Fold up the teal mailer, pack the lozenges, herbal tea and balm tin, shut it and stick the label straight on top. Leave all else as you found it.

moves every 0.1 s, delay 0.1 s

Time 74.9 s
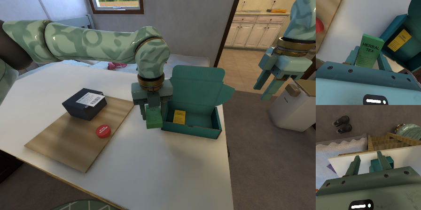C542 R587558327500600500476500403050e603509257 L504576318499600499599501511052e431515311 E514542

L567502511501518499500
L565503511501518499500
L560506510501517499500
L542516507501513499500
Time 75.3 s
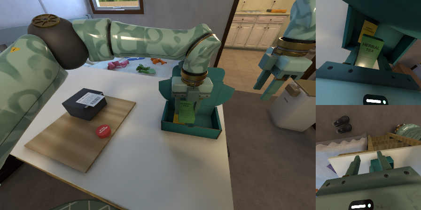C542 R587558327500600500476500403050e603509257 L533576323499600499599501487052e460516307 E514542

L523526504501508499500
L508536503
L500539501
L496532500
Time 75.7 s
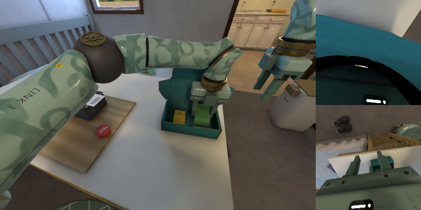C542 R587558327500600500476500403050e603509257 L543585325499600499597501477052e468522306 E514542

L496520499
L496509498
L496504498
hold
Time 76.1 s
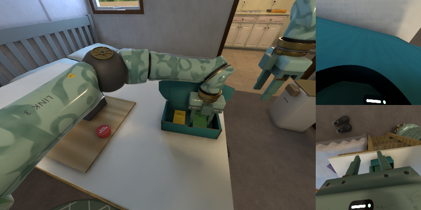C542 R587558327500600500476500403050e603509257 L543594325500600499597500477052e468527307 E514542

hold
L496501498500500500513
hold
hold
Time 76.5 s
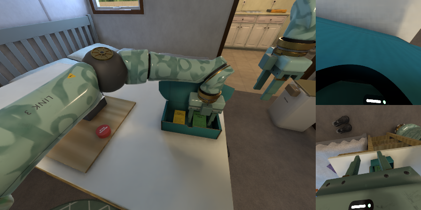C542 R587558327500600500476500403050e603509257 L543594325500600499597500477065e468528307 E514542

hold
L497499498
L497490497
L495480496
L490468495
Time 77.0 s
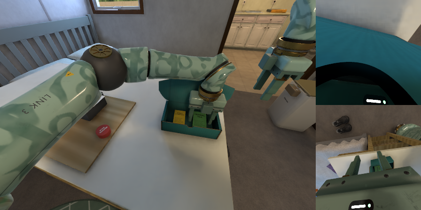C542 R587558327500600500476500403050e603509257 L543591325500600499597500477065e468526307 E514542

L483463494500499500500
L466470493500497500500
L448483492500495500500
L435492493500495500500
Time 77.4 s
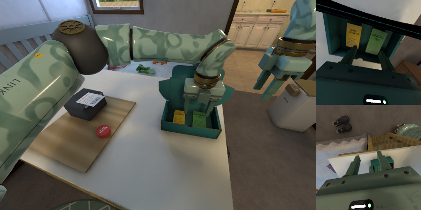C542 R587558327500600500476500403050e603509257 L530577323500600500598500480065e453515309 E514542

L431496493499495500508
L430499492
L429500492499498501500
L428502492
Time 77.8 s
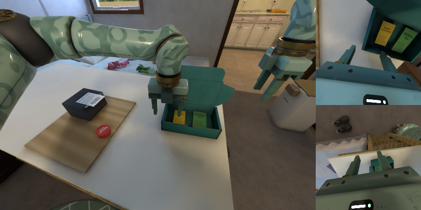C542 R587558327500600500476500403050e603509257 L502575320501600500599499485073e424514310 E514542

L429503493
L429505493500501501500
L429508493500503501500
L430512493499504501500
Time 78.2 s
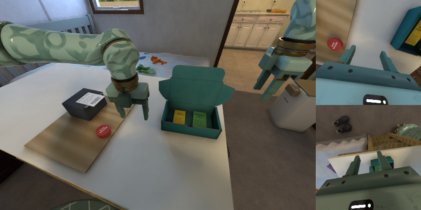C542 R587558327500600500476500403050e603509257 L474577317501600500599499483073e397516300 E514542

L432514493499505501500
L443513494500505501500
L459510496500503501500
L477506499
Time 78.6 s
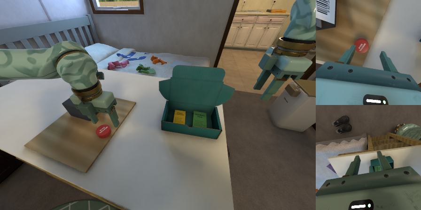C542 R587558327500600500476500403050e604509257 L453581315501600500597499478073e381522289 E514542

L490503500
hold
hold
hold
hold
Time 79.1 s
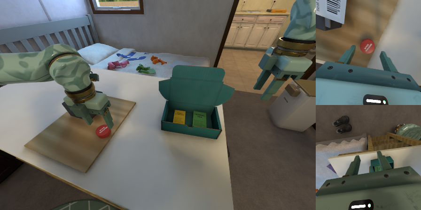C542 R587558327500600500476500403050e603509257 L450582315500600500597500477073e377524286 E514542

L497501500
L496500500
hold
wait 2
L496514500
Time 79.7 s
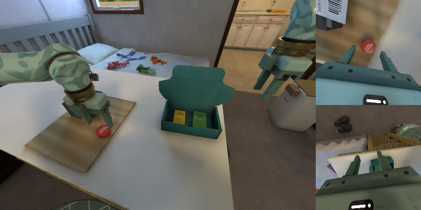C542 R587558327500600500476500403050e603509257 L449582315500600500597500477073e377524286 E514542

L496526499500501500496
L496529499
L497523500500500500496
L498513500
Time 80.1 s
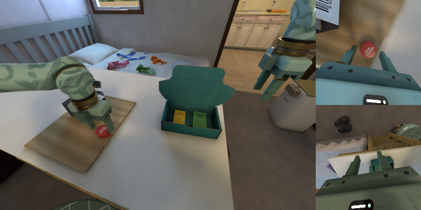C542 R587558327500600500476500403050e603509257 L449590315500600499597500476069e377527286 E514542

L498506500501500500495
hold
hold
hold
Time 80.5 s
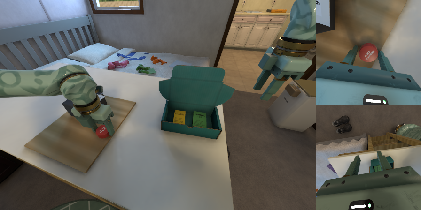C542 R587558327500600500476500403050e603509257 L449593315500600500597500477060e377528287 E514542

L497500500500500500496
hold
L498501499500500500496
L498501499
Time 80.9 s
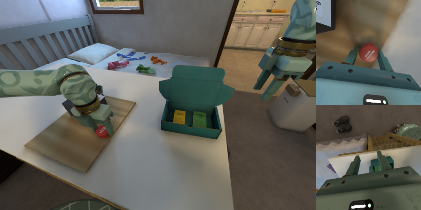C542 R587558327500600500476500403050e603509257 L449593315500600500597500477056e377528287 E514542

L498501500500500500496
hold
hold
hold
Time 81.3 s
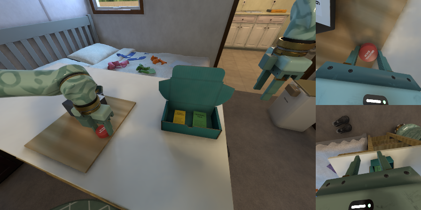C542 R587558327500600500476500403050e603509257 L449593315500600500597500477051e377528287 E514542

L497500499500500499496
hold
L497501500500500500500
L498501500
hold
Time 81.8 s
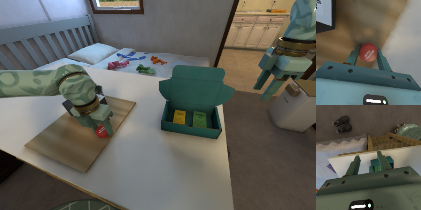C542 R587558327500600500476500403050e603509257 L449593315500600500597500477051e377528287 E514542

L498495500
L498484500
L507475501500499500500
L523471505500497500500
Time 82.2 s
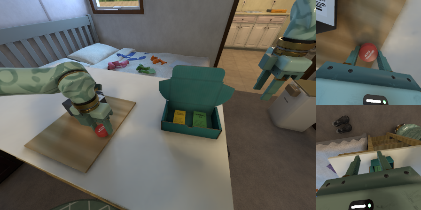C542 R587558327500600500476500403050e603509257 L449589315500600500597500477051e378526287 E514542

L541472509500495500500
L554475511500494500500
L560482512500495499500
L564491513
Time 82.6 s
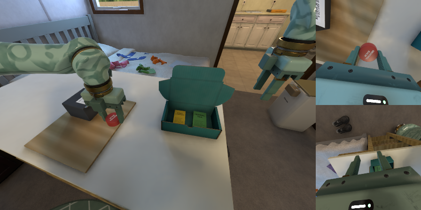C542 R587558327500600500476500403050e603509257 L465578318499600500599501483051e390519297 E514542

L565497513500499499500
L566500513
L565502513501502499500
L565503513501505499500
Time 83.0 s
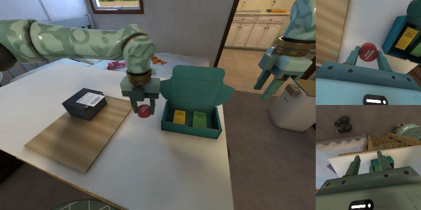C542 R587558327500600500476500403050e603509257 L492575324499600499599501486051e416515308 E514542

L560505512501506499500
L552510511501506499500
L535519508501504499500
L515529505
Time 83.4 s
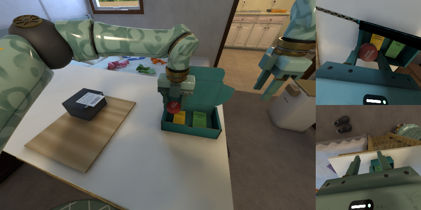C542 R587558327500600500476500403050e603509257 L521578329499600499597500478051e446518311 E514542

L502531503
L497524501
L497514500
hold
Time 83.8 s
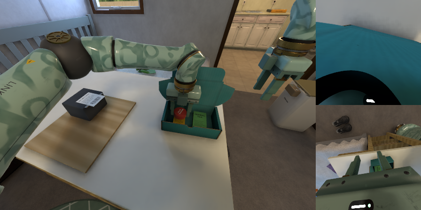C542 R587558327500600500476500403050e603509257 L523588330500600500597500477051e448522312 E514542

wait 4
L498501498
hold
hold
hold
L498500498500500500513
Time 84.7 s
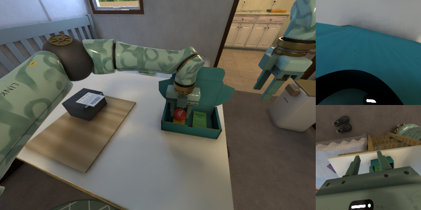C542 R587558327500600500476500403050e603509257 L523589330500600500597500477051e448523312 E514542

hold
hold
hold
L497494498
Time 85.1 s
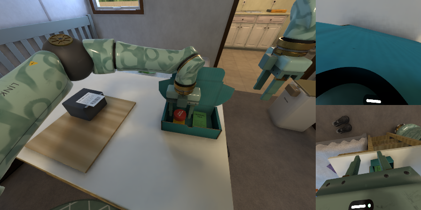C542 R587558327500600500476500403050e603509257 L523589330500600500597500477064e448523312 E514542

L496482497
L492469495500494500491
L485461495500483500500
L477458496500470500500
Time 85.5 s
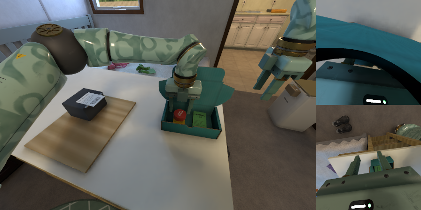C542 R587558327500600500476500403050e603509257 L522580329500600500599500483055e446519311 E514542

L470461498500460500500
R497501499 L468463502500455500500
R495501500500500499500 L468465507499453499500
R487502506500500497500 L471469514499453499500
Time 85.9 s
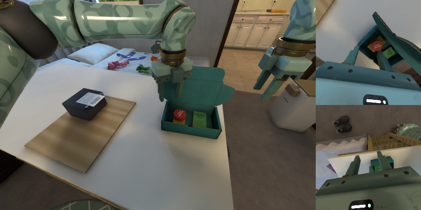C542 R587558327500600500476500403050e603509257 L511562330500600500591499541055e436510309 E514542

R473504514499499495500 L475473523500453500500
R464506517499499495500 L483480531501456502500
R463505514499500497500 L494490536502459504500
R468503510500500498500 L504504529502468505500
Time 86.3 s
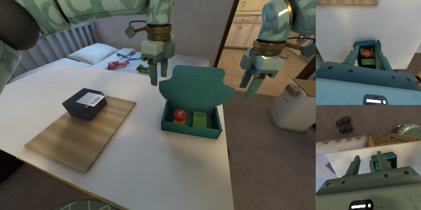C542 R576560333506600498477500403050e595509264 L503552341499600501546500589055e432505307 E514542

R473502506 L507519517502482505500
R479501503 L505528507501492503500
R488500501 L502527501501498501500
L501520498
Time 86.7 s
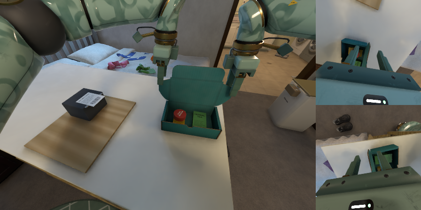C542 R566560336507600498477500403050e586509269 L506560348493600501523501597055e442509308 E514542

hold
hold
hold
L497502498
R498501499500500500460 L497502498500500500460
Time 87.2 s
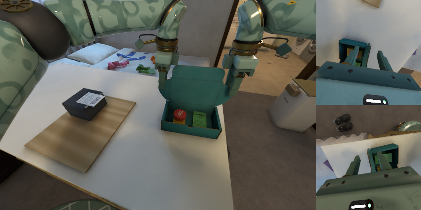C542 R566560336507600499477500403050e586509270 L507562348493600502523500597055e442510309 E514542

R498501499500500500460 L497502498500500500460
R498501498500502500460 L497502497500498500460
R498501497500505500482 L497502496501495500500
R497501495501512500500 L497502494502488499500
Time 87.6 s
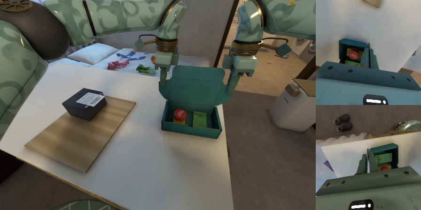C542 R566561336507600498475500403002e586509270 L506562348493600502521500598003e442510309 E514542

R496501492503521500500 L497502492503479499500
R495501491503527500500 L497502490503473498500
R494501491503529500500 L498502489502471498500
R493501492502530501500 L499502490501470498500
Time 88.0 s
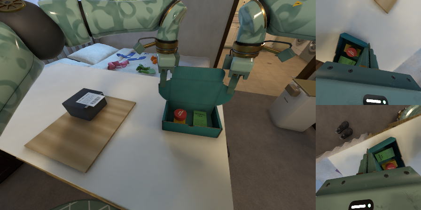C542 R565561333507600500447504416002e589509268 L506562345494600504490496599003e439510309 E514542

R492501492501530501500 L500502491501470498500
R492501493500530501500 L501502491501470498500
R491501494501529501500 L501502491501470497500
R491501494501529501500 L502502491501470497500
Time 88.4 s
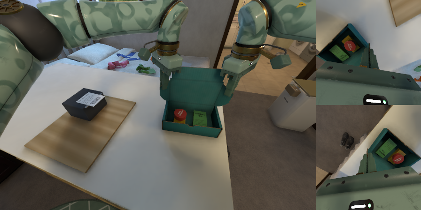C542 R563561331505600500416504446002e591510267 L507562342495600502449495586003e438511309 E514542

R491501495501530501500 L503502492501471497500
R491501495502530502500 L503502492502471497500
R490502496503529502500 L503502492502471496500
R490502495504529502500 L504503492504471495500
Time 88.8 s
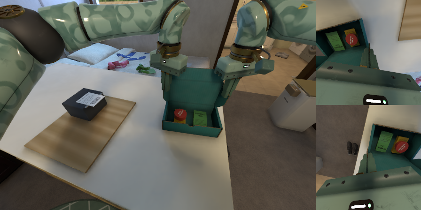C542 R560561329503600502401503486002e593512267 L509563339497600502418496557002e437512310 E514542

R490503495506528502500 L504504492506472495500
R491505493510524501500 L502505491510476494500
R492506491514517500500 L500507488514483493500e506510503
R493509488518511498500 L498510487518489493500
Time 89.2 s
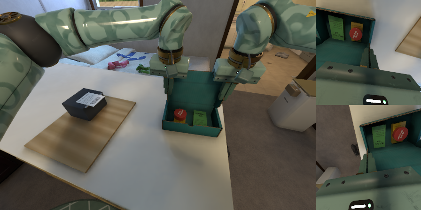C542 R556563326503599517403499524002e599516264 L511565335503599516402500521002e432516311 E514542

R494512486522506496500 L496513487522494493500
R496514486524502495500 L495516486525498494500
R496515487525500494500 L495517487526500495500
R496516488524500493500 L495518489525501495500
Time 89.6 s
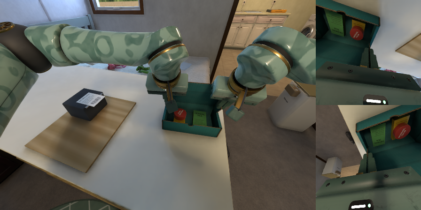C542 R555569321511586549404496528002e607520259 L511570330511586549402502518003e427518312 E514542

R497517490523499492500 L495518490525502496500e526492500
R497515492520498493500 L495516492522502497500e534483497
R495512494515498495500e507494490 L497512495516502498500e534483497
R497508497510499497500e498469489 L497509497511501498500e531488497
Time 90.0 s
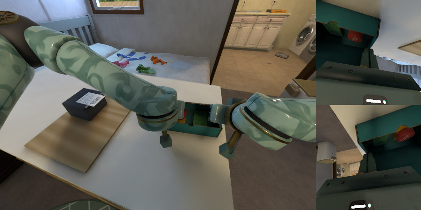C542 R554574318516568571403497525002e608522258 L509575326516568571402502521003e430514311 E514542

R497503498504500498500e501475488
hold
hold
L499501500501500500500
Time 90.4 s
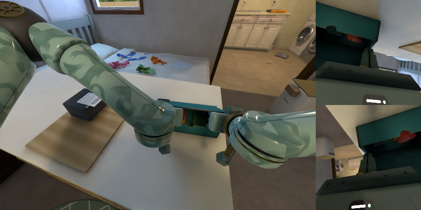C542 R554576317517563576403498524002e604512259 L509577326518564575402502522002e435511310 E514542

hold
hold
L498501500501500500522
hold
